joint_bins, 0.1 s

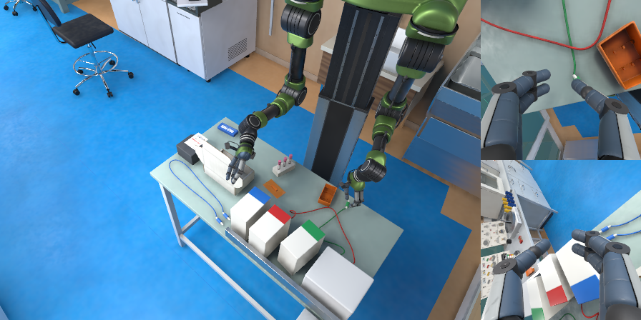R joints 8 -11 114 62 -36 93, 597 -221 1153, 78 0 -63, -50 -61 -62, 30, tips 0 -24 145, 12 24 147, -12 23 147. L joints 6 -24 115 23 -107 45, 311 217 961, 22 11 -97, -63 -75 -22, 30, tips 0 24 146, 12 -23 146, -12 -23 147. Torso joints 841. Base. Camera 1249 206 2206, -55 -33 -77, -51 86 0

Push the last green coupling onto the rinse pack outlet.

128 128 128 128 128 128 62 128 128 128 128 128 128 128 128 128 131 129 125 134 128 139 61 128 128 128 128 128 128 128 128 128 128 128 128 128
